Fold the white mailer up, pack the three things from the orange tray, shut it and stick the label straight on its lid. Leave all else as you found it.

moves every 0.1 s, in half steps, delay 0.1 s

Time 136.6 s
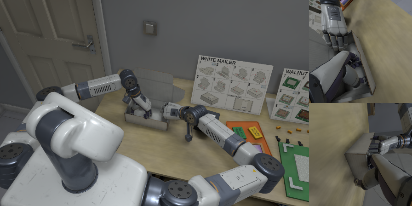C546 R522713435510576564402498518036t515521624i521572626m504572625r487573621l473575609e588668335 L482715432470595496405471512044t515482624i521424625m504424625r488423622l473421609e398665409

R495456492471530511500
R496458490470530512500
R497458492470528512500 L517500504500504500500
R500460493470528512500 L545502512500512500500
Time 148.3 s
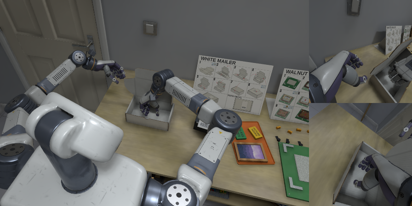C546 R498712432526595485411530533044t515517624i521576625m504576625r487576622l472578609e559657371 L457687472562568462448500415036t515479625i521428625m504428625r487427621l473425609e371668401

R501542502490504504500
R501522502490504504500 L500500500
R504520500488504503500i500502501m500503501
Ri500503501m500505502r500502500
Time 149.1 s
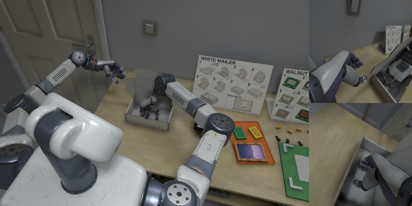C546 R497717432520595477410527534041t515517624i521573625m504573624r487575620l472578609e557661372 L457687471562568462448500415036t515479625i521428625m504428625r487427621l473425609e371668401

Ri500506501m499509503
R503520498i500507501 L500502504
Rm499509503 L500502507
Rm499510503r501505502
Ri500507500
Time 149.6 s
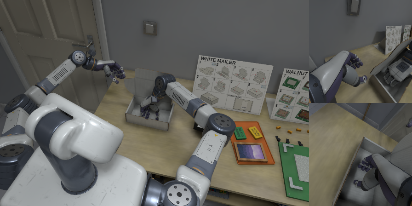C546 R497717432520595477410527534042t515517624i521575626m504574624r487576621l472578609e557661372 L457687472562568462448500415036t515479625i521428625m504428625r487427621l473425609e371668401

Rm499511503
Ri500507500m499511503r500506501
Rm499512503
L511504514
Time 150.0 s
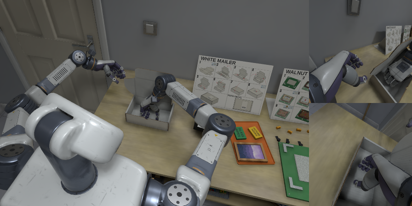C546 R498716432520595478410527534043t515517624i521577625m504574625r488576622l472578609e557661372 L457687472562568462448500415036t515479625i521428625m504428625r487427621l473425609e371668401

R503524498m499513503 L529506534
R503526498i500505501r500506501e495500503 L547506541
Rm499513503 L554508529
Ri500504501m499514503r500507501 L552506507500500500500
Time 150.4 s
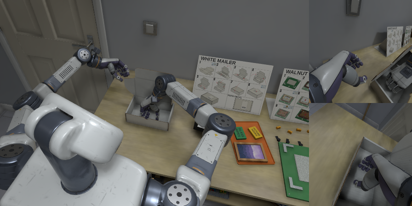C546 R498716432520595478410527534044t515517624i521577625m504574625r488576622l472578609e557660372 L464687477562568462448500415036t515479625i521428625m504428625r487427621l473425609e381667405

L549506488e512500504
Rm499515503 L537504472499498498500
L513504456500496500500
L494508449500490500500
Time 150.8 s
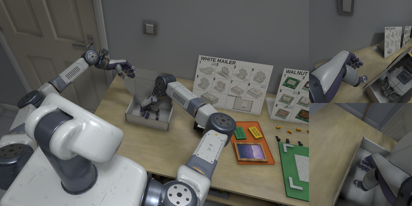C546 R498716432520595477410527534044t515517624i521577626m504575625r488576622l472578609e557660372 L471687472563568462449500414036t515479625i521428625m504428625r487427621l473425609e379668405

Rm499516503r499507501 L491508444500482500500
L504508447500474500500t500496499i500501500r500502500l500502500
Ri501503500 L519508452500466500500t501494499i500503500m500502500
Rm499517503 L531506464502464499500t502493498i500505499m500503499
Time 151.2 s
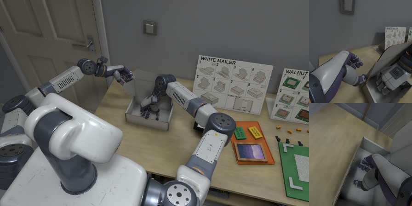C546 R498716432520595477410527534044t515517624i521577626m504575625r488576622l472578609e557660372 L471688462568569474463501407027t513471623i521429625m504428625r487428621l473427609e367668399

L541504471502466496500t503496500e488494496
L546502480502476496500t504493499i500506499m500504499r500506500l500506500
Rm499518503 L547502489t504488497i500507499m500505499
L546502494502496499500t505488497i500508499m500505500r500506500l500505500
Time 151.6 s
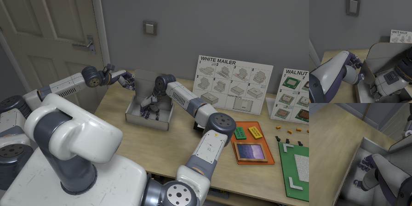C546 R498716432520595478410527534044t515517624i521577625m504575625r488576622l472578609e557660372 L477688457572568487479503402016t512464621i521435624m504432624r487432621l473430609e365667399

Ri500502500m499519503r499508501 L540502500t504492498m500504500r500504500l500504500
L533502500i500506499m500503500r500503500
L523502502t504495499i500508498m500504499r500504500l500504500
Rm499520503 Lt503494499i500508498
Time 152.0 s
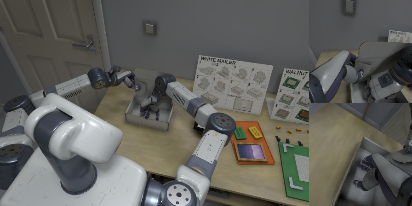C546 R498716432520595478410527534044t515517624i521578625m504575625r488577621l472578609e558660372 L483688457572568488480504402003t513457620i521440624m504437624r487437622l473435609e370669401

Ri500501500 L509502506m500503499r500503500l500503500
Lt503493498i500507498m500503500r500503499
Rm499521503 Lt503492497m500503500l500502500
Ri500500501 Li500508498m500503500r501503499l500502500
Lt503491497m500503499
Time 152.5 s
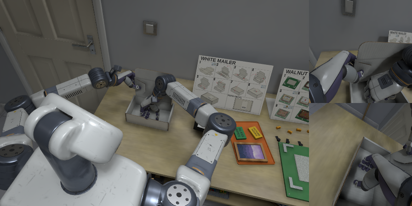C546 R498716432520595478410527534044t515517624i521577625m504575625r488577621l472578609e558660372 L483687457572568488480504402002t513457621i521441624m504439624r487439622l473439609e370669401

Rm500522504
Rr499507501 Lt503490497i499508497m500504499l500501500
hold
Lt502492497i500507498m500503499r500502499l500501500
Ri500500499m499521503 Lt501498499i500502499m500501499r500501500l500499500
L507504503t500501500i501499500m500499500r500499500l500498500
Rr499505501 L504504502t500503500i500497500m500496500r500497500l500496500
L499504503t500505500i500495500m500495500r500496500l500494500
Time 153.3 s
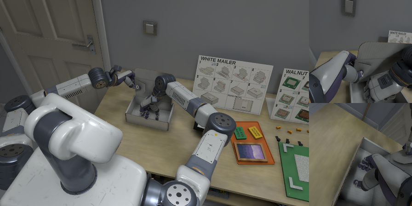C546 R497716432520595478410527534045t515517624i521577625m504576625r487578622l472578609e558660372 L483687457572568488480504402004t513458621i521440624m504439624r488438622l473439609e370669401

Rm498521503 L487504506t501515502i500490500m500490500r500491500l500489500
Rr500504501 L473504510t503518503i500489501m500493501r500493500
Rr500503501 L456506513t504519503i500495501m500496501
Rm498520503 L445506514t503515502
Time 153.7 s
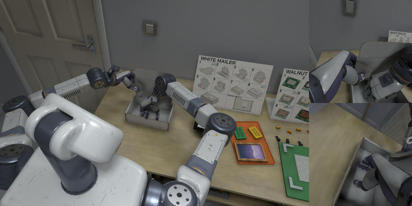C546 R497716432520596478410527534045t515517624i521577625m504577625r487579622l472578609e558660372 L480687457572568488480504402030t514474623i521429625m504429625r488429622l473429609e367669399

L439506515t501507501l500499500e457484480
Rr500502501 L443504515t499497500
L464504511t499494500
L485504507t499494500
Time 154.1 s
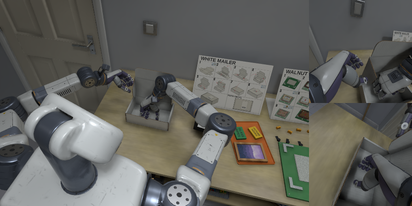C546 R497716432520596478410527534045t515517624i521577625m504577625r487578622l472578609e558660372 L468687459572568488480504402037t515481625i521429625m504429625r488429622l473427609e359666395

Rm498519503r500501501
hold
Rm498519503r501501501
Rm498519504
Rr501500501
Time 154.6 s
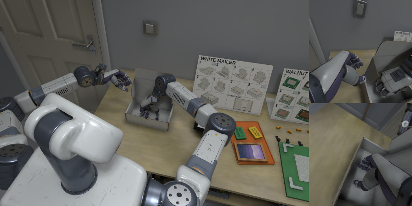C546 R497716432520596478410527534044t515517624i521577625m504576625r487577622l472578609e557660372 L467687459572568488480504402032t515477625i521430625m504429625r488429622l473427609e359666395

L502506506
L502508506
hold
Rr500501500
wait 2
R507528496507498496500 L504466502510500512500t500502500i500498500m500498500r500498500l500498500
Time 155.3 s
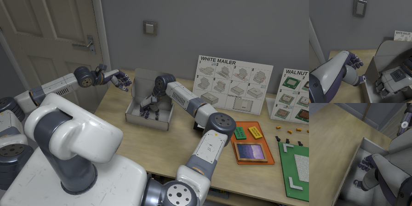C546 R497716432520596478410527534044t515517624i521577625m504576625r488577622l472578609e557660372 L467688459572568488480504402032t515477625i521430625m504429625r488429622l473427609e359666395

R507530493519496497500 L508428502521500522500
R508530490528496499500m498521503 L513400499530500528500
R509528492529496501500i500499500r500499500 L513404499529500531500
R507530493531494500500i500499501m498521503 L511404502529498531500e527438528
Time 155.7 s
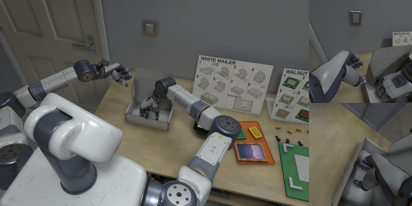C546 R497717432519598494409520536045t515517624i521577625m504577626r488578622l472578609e565661367 L468674459562579499479515403036t515479625i521428625m504428625r488427622l473426609e362658399

R507530493532494498500i499498501 L515410502529498531500e532438527
R507530493532494498500m499516502 L532424498529498527500e544446529
R509532492528494499500m500513501 L554442496528498522500e557458530
R510530496517496496500m501508501 L584470494528496518500
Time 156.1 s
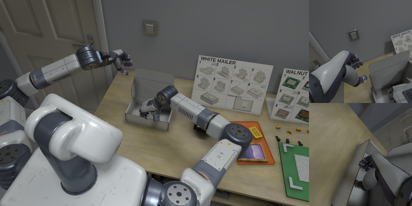C546 R497717431517597515407510536049t515517624i521575625m502586628r488577622l472578609e570663361 L471659459547587514476528407036t515479625i521428625m504427625r488427622l473426609e367649403

Ri500501501m501502501 L597490493526494514500
R511528502498502494500i500502501m501488499 L573502496517496508500
Rm501485498 L533502503
Ri500503501m501484497
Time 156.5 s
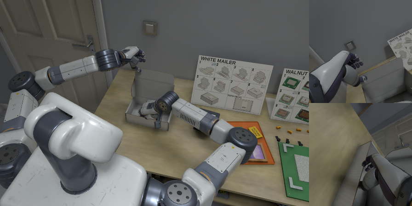C546 R497717431515596524406506534052t515517624i520575625m503592629r488577622l472578609e573663359 L486654457538588530475541412036t515479625i521428625m504427625r488427622l473426609e382646409

hold
Ri501503501
hold
Ri501504502 L503508505
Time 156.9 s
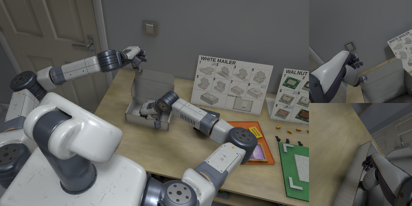C546 R497717431515596524406506534044t515517624i520575625m504577626r488577622l472578609e573663358 L487654457538587531475542413036t515479625i521428625m504427625r488427622l473426609e383646409

L504520510500498500500
Ri501504502 L506534513t500494500i500505500m500505500r500506500l500504500
Ri501505501 L505544511
L502546506t500494500i500505500m500505500r500506500l500504500
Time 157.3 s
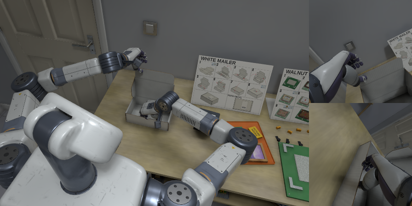C546 R497717431515596524406506534044t515517624i521575626m504576626r488577622l472578609e573663358 L487656458537587532476542413034t515478625i521428625m504428625r488428622l473426609e383648409

L499546503i500501500m500501500l500504500e493516497
Ri501505501 L501542502t501493498i500504499m500502499
Ri501506501 L501530502t500497499i500502500m500501500
Lt500494498i500504499m500502499
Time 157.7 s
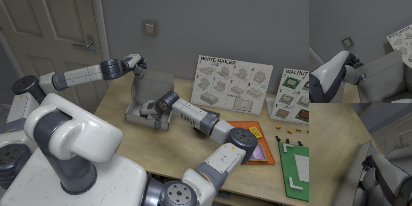C546 R497717431515596524406506534044t515517624i521575625m504576626r488577622l472578609e573664358 L487665458537587532476542413023t515471624i521433625m504433625r488434622l473432609e382651409

Lt500493498i500504499m500503499
Lt500502500i499500500m501500500r500505500l500505500
Ri501506501 Lt500499500i500501500m500501500
L502504506t500502502i500501501m500503501r500506500l500505500
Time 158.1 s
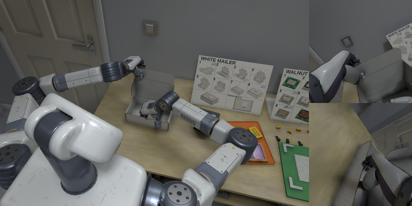C546 R497717431515596524406506535044t515517624i521576625m504576626r488577622l472578609e573664358 L487666457538587532476542413013t515465622i521438624m504435624r488435622l473433609e382652409

Lr500506500l500505500
Lt500500501i500503500m500504500r500506500l500505500
Ri501506502 Lt500497500i500504500m500505500r500506500l500505500
Ri501507502 Lt500496500i500504500m500505500r500506499l500506500
